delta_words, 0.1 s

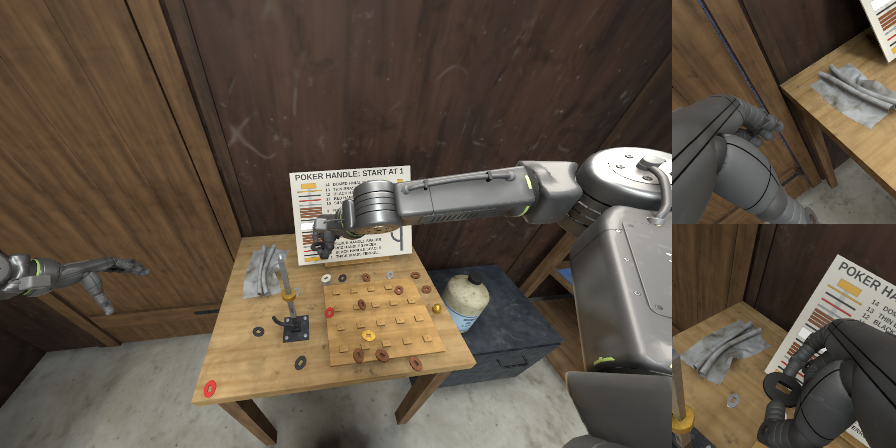R -40 354 353, -34 94 -10, -33 -2 94, 12, tips 15 22 91, 15 55 91, 5 38 53, -8 35 47, -18 35 43. L -457 420 296, 34 94 -2, -5 0 -100, 81, tips 13 10 103, 18 -89 104, 3 -90 105, -11 -90 102, -24 -88 86. Base. Camera 621, 0 62 78, 100 0 0

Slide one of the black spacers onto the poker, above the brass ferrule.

R left 27 up 26 near 31 cw 10 close 12t501505498i501494497m500500500r500499501l500500500 L right 0 B500500500
